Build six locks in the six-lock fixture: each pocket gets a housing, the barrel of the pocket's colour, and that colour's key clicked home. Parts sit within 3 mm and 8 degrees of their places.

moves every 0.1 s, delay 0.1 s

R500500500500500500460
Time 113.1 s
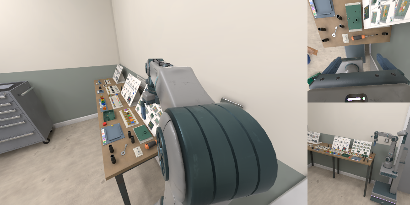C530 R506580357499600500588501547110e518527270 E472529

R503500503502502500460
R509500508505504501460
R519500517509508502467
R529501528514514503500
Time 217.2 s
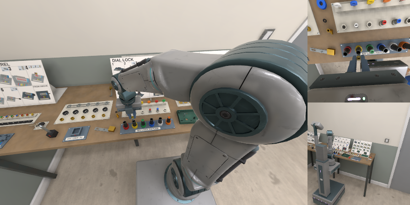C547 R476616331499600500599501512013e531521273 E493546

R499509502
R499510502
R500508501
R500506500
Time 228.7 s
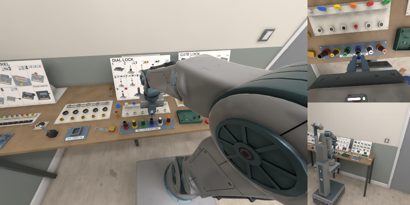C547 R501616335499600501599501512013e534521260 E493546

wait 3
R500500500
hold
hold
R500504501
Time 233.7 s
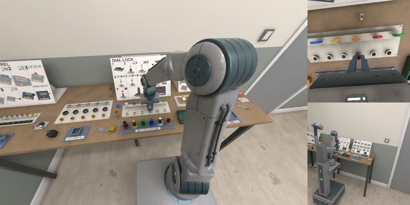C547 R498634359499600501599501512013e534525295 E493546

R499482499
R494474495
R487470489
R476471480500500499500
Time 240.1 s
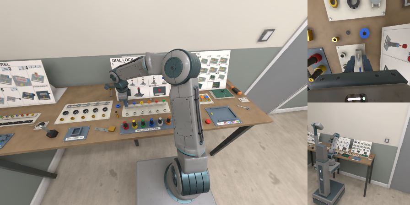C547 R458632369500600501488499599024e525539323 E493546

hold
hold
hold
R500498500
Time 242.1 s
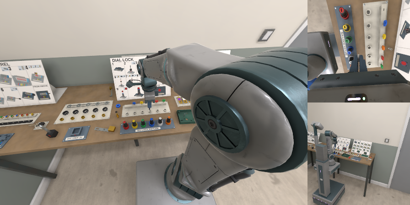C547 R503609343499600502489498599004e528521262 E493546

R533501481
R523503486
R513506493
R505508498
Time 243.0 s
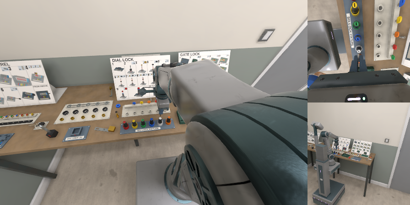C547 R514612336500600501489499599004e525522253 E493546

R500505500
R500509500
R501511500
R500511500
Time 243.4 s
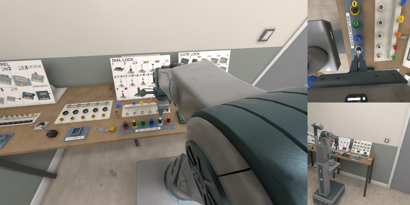C547 R514615336500600501489499599004e525522255 E493546

R500509500
R500506501
R500504500
R500503500
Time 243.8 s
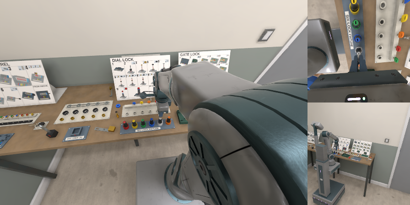C547 R514618336500600501489499599004e526522257 E493546

R500502500
hold
hold
R500504500
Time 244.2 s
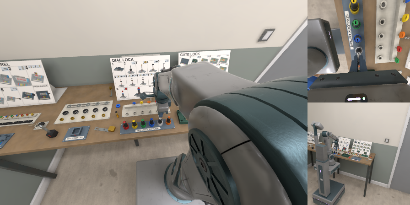C547 R514619336500600501489499599004e526522257 E493546

R500508500
R500510500
R500509500
R500508500
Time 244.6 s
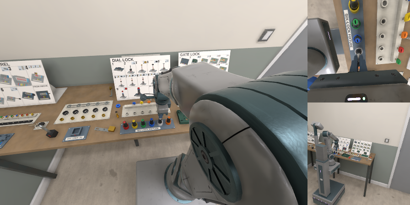C547 R514622336500600502489498599004e527521259 E493546

R500507500
R500505500
R500504500
hold
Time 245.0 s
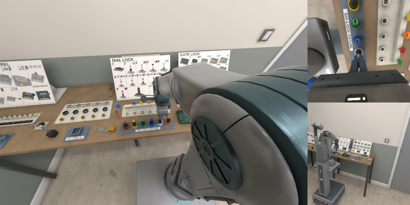C547 R514624336500600502489498599004e527521260 E493546

hold
R500497500e495501495
R500492499e493501492
R500492499
R500497500
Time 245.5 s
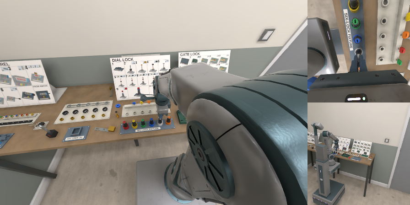C547 R514621336500600502489498599004e526522258 E493546

hold
hold
hold
R500503500
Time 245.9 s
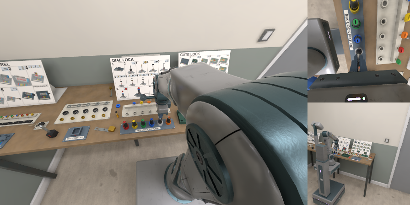C547 R514621336500600501489499599004e526522258 E493546

R500506500
R500507500
R500505500501499500516
hold
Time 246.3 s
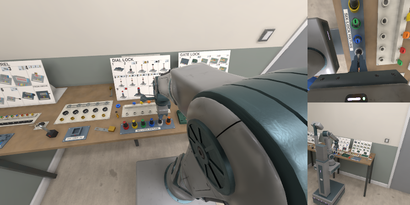C547 R514624336500600502489498599005e526521259 E493546

R500501500500500500500
hold
R500498500
R500492500
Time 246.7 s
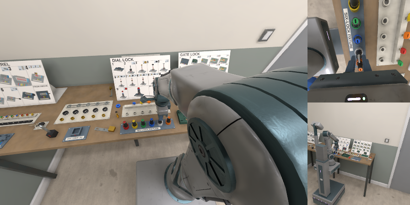C547 R514624336500600502488498599020e526521259 E493546

R500484500
R500473502
R500465504
R499469508
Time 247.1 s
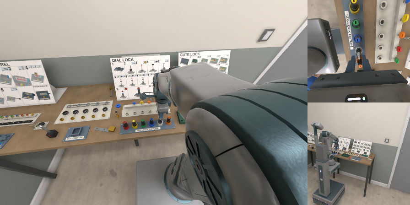C547 R514615337500600502488498599020e525522254 E493546

R499479513
R498490525
R496497537
R495500546
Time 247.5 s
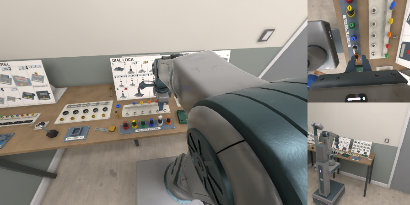C547 R513607345500600502488498599020e529521264 E493546

R494500549
R494500547
R495503542
R496512534
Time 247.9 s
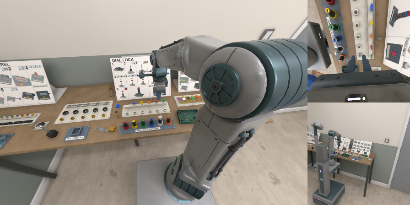C547 R511607365500600501488499599020e540523287 E493546

R497523526
R498535517e512510530
R499541510
R500538505
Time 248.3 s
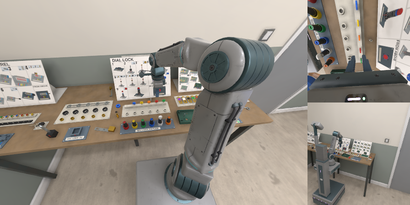C547 R509619375500600501488499599020e545527302 E493546

R499530501
R500520500
R500513500
R500507500
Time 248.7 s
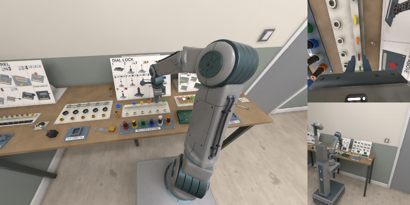C547 R509631376500600501488499599020e545530307 E493546

hold
hold
hold
R500500499500500501480
hold
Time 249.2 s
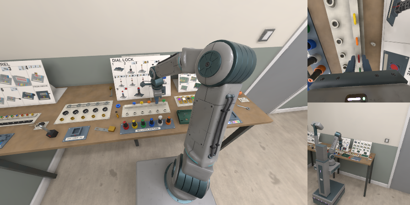C547 R509632376499600502488498599019e545530307 E493546

hold
hold
R500495500
R501488500
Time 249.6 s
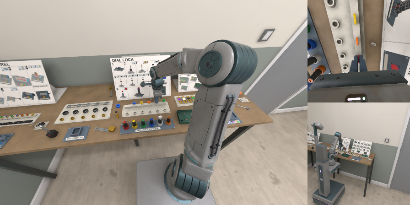C547 R509631376499600502488498599005e545529307 E493546

R500476499
R498462498
R495456494
R490461489
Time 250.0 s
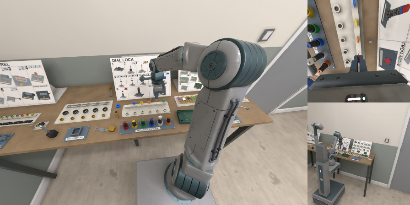C547 R508617375499600502488498599005e543526299 E493546

R482473482500500499500
R474486475
R468495469500500500500
R465499466
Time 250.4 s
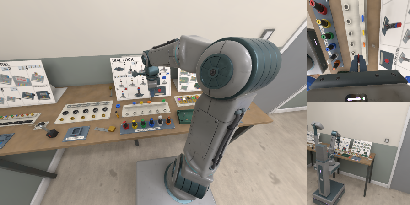C547 R498609365500600502488498599005e538523290 E493546

R463500463
R462501462
R462501463
R462501463
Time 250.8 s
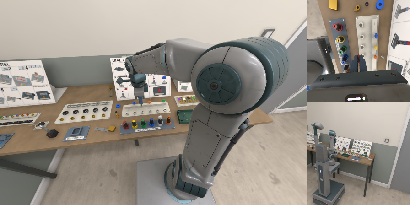C547 R482609349500600502488498599005e534522282 E493546

R463501463
R465500465
R470501471
R477502478
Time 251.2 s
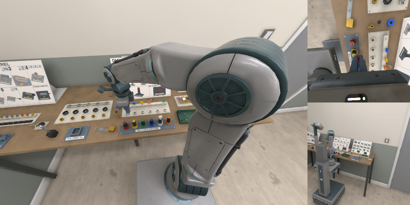C547 R467610334500600502488498599004e531521280 E493546

R485503486
R493506493
R498507498
hold
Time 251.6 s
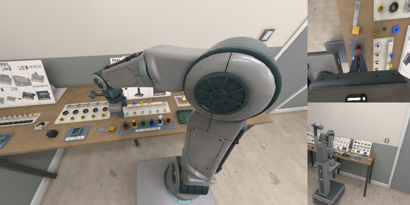C547 R462612330499600502488498599004e530522282 E493546

hold
hold
hold
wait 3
R500505499
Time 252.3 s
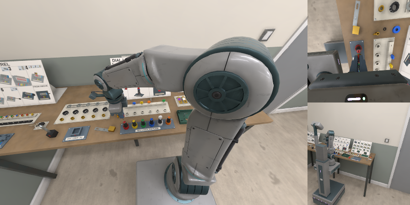C547 R463612330500600502488498599004e530522282 E493546

R500510499
R500512500
R500511500
R500509500
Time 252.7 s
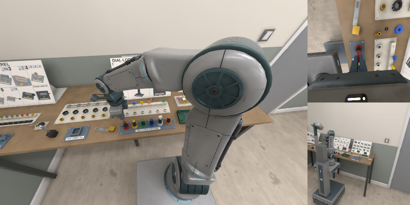C547 R462617330500600502488498599004e530522284 E493546

R500506501501500500500
R501504501
R500503500
hold
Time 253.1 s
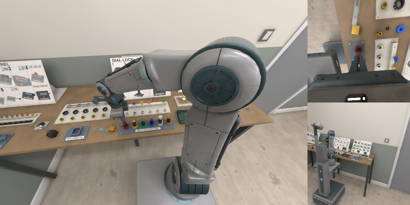C547 R463619330500600503488497599004e530523286 E493546

hold
hold
R500504500
R500508500
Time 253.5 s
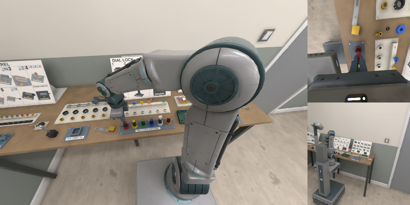C547 R462620330500600503488497599004e530523286 E493546

R501510500
R501509500e502502508
R500508500
R500507500
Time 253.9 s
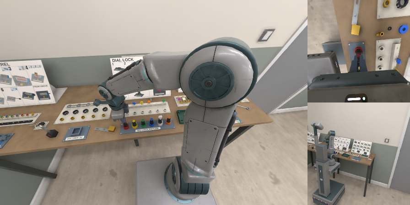C547 R462623330500600503488497599004e530523289 E493546

R500505500
hold
R501503500
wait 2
R500497500
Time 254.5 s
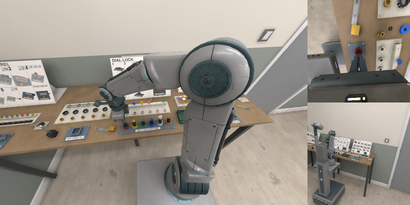C547 R462624330499600503488497599004e530523290 E493546

R500492499
R500492499
hold
hold
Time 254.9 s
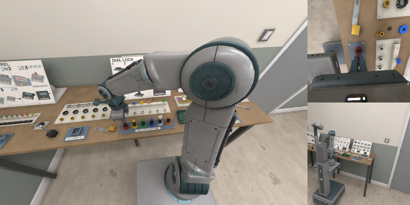C547 R462621330500600503488497599004e530523288 E493546

hold
R500503500
R500506501
R501506501
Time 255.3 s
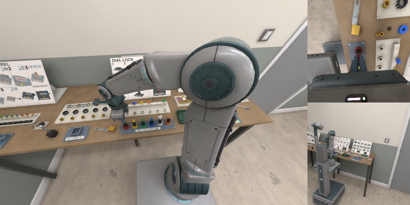C547 R462622330500600502488497599004e530523289 E493546

R501504500500500500516
hold
R500501500
hold
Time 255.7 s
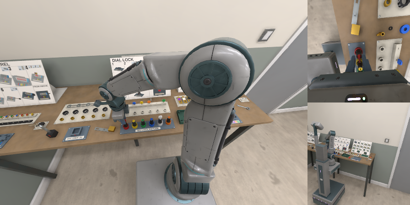C547 R463624330500600503488497599020e530523290 E493546

R500499500
R500492500
R500483500
R501472501
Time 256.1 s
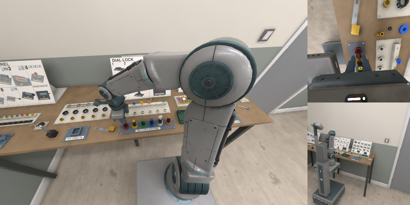C547 R463620330500600503488497599020e530523287 E493546

R501465503
R502469508
R503479515
R505490528
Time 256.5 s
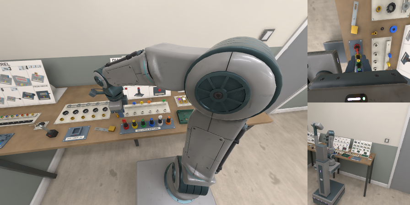C547 R463609332499600503488497599020e531522282 E493546

R508497539
R510500547
R510500549
R509501548
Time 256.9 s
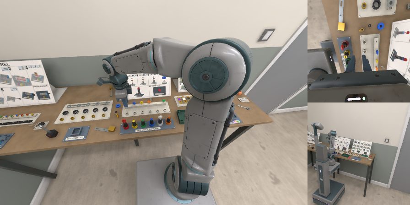C547 R467607352500600502488498599020e533525297 E493546

R509503543
R507511535
R505522527
R503534518e502512525
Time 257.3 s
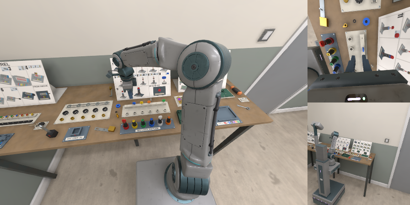C547 R470612368500600502488498599020e533530309 E493546

R502541511
R501539505
R500531501
R500521500
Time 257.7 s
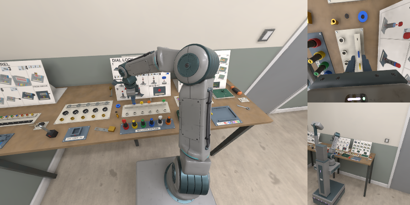C547 R471628371500600502488498599020e533535318 E493546

R500514500
hold
R500501499
hold
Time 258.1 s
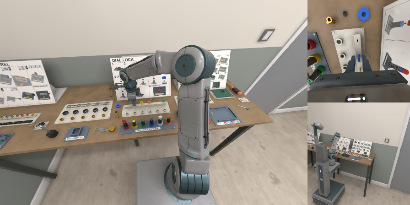C547 R471632371500600502488498599020e533536319 E493546

hold
hold
R500500501500500500495
R500500501500500500480
hold
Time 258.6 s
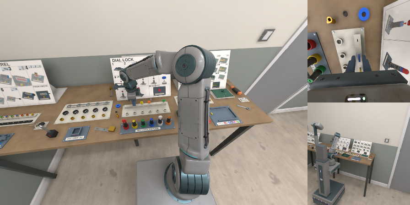C547 R471632371500600503488497599005e533536319 E493546

hold
hold
R500498501
R500491500
R501481500
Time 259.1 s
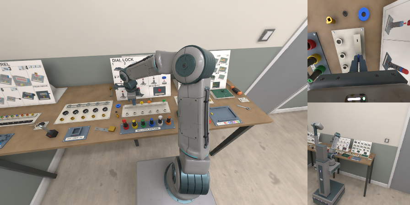C547 R471631371500600502488498599004e533536319 E493546

R502466498
R504456495
R510459489
R516470481
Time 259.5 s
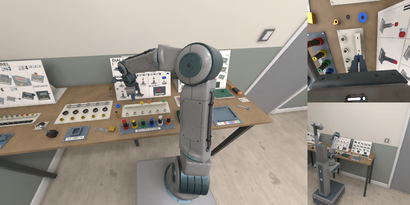C547 R472616370500600503488497599004e535530309 E493546

R524484472499500500500
R530494464
R534499459499500500500
R535501457
